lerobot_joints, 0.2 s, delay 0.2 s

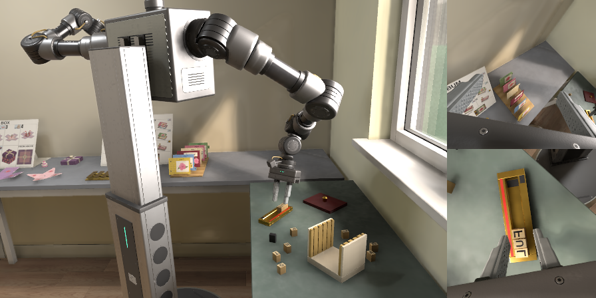R joints 49 41 -95 91 -72 -17 135, 301 -320 814, -34 -2 -94, -6 100 0, 36. L joints 92 124 -56 129 -62 30 -74, 297 533 1374, 74 -29 -60, -24 -96 16, 110. Torso joints 922. Base. Camera -686 -957 1370, 70 65 -28, 67 -74 -5
{"right_j1.pos": 48.6, "right_j2.pos": 41.2, "right_j3.pos": -94.9, "right_j4.pos": 91.0, "right_j5.pos": -71.6, "right_j6.pos": -17.1, "right_j7.pos": 134.7, "right_grip.pos": 32, "left_j1.pos": 92.2, "left_j2.pos": 124.4, "left_j3.pos": -55.7, "left_j4.pos": 129.2, "left_j5.pos": -62.0, "left_j6.pos": 30.2, "left_j7.pos": -73.9, "left_grip.pos": 100, "t1.pos": 922.0, "forward.pos": 0.0, "left.pos": 0.0, "turn_left.pos": 0.0}

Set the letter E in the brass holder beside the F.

{"right_j1.pos": 61.9, "right_j2.pos": 28.3, "right_j3.pos": -112.3, "right_j4.pos": 88.5, "right_j5.pos": -71.3, "right_j6.pos": -13.3, "right_j7.pos": 123.4, "right_grip.pos": 32, "left_j1.pos": 92.2, "left_j2.pos": 124.5, "left_j3.pos": -55.4, "left_j4.pos": 129.3, "left_j5.pos": -62.1, "left_j6.pos": 30.3, "left_j7.pos": -73.8, "left_grip.pos": 100, "t1.pos": 921.5, "forward.pos": 0.0, "left.pos": 0.0, "turn_left.pos": 0.0}
